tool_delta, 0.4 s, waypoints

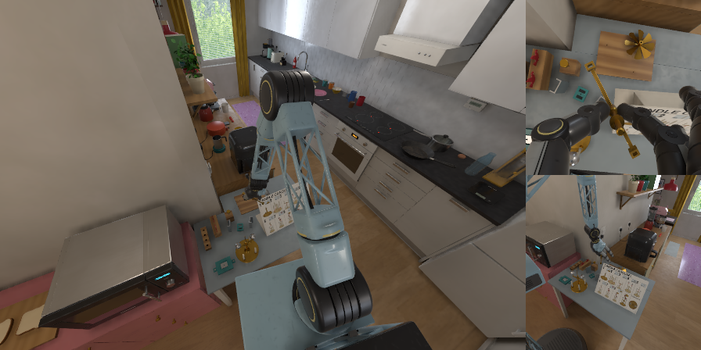R -63 896 655, -14 93 34, 87 -5 50, 8, tips 0 -17 175, 30 95 176, 0 15 177, -30 95 176. Base. Camera 1237, 0 73 68, 100 0 0

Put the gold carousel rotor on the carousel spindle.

R394398455484497542492t500511496i500500501m500482492r500500500 B500500500
